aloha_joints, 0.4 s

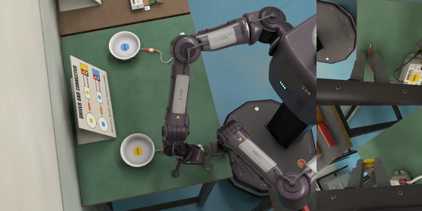R joints 93 20 -124 76 -36 51 -58, 465 0 52, -43 56 -71, 44 -56 -71, 19. L joints 90 9 -112 100 -69 -4 67, 381 -14 18, 0 0 -100, 91 -41 0, 14. Torso joints 733. Base. Camera 815 228 1735, -19 -30 -93, -82 57 -2
[1.576, 0.152, -1.946, 1.747, -1.202, -0.064, 1.162, 0.13, 1.616, 0.357, -2.164, 1.330, -0.622, 0.884, -1.015, 0.17, 0.733, 0.000, 0.000, 0.000]

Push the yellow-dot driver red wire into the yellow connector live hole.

[1.563, 0.159, -1.959, 1.741, -1.180, -0.077, 1.131, 0.00, 1.616, 0.356, -2.164, 1.329, -0.622, 0.885, -1.015, 0.00, 0.733, 0.000, 0.000, 0.000]
